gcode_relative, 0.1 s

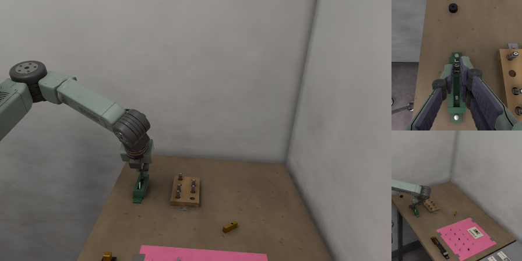R 527 381 874, -10 62 -77, 99 16 0, 10. Base. Camera 823 -473 1355, -15 92 -36, 98 19 7

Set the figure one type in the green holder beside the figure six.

G91 G1 X0.0 Y0.0 Z-1.6 A0.3 B0.0 C0.0 S7.3
